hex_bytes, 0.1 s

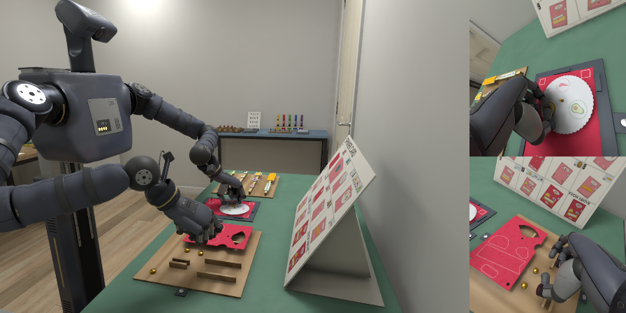R -94 353 603, -5 93 35, 99 9 -11, 17, tips 17 25 106, 17 70 107, 7 44 75, -10 40 66, -21 39 60. L -16 415 917, 0 100 0, -96 0 -27, 0, tips 18 -38 104, 19 -56 104, 6 -43 68, -10 -40 60, -21 -40 55. Camera 412, 0 24 97, 100 2 0

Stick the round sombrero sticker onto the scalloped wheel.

800800800800800800D1D8008008008008008008008008008008008008008008008027F97BE800800800FC58008008008007EE8018007F280B8007FF80E800800800
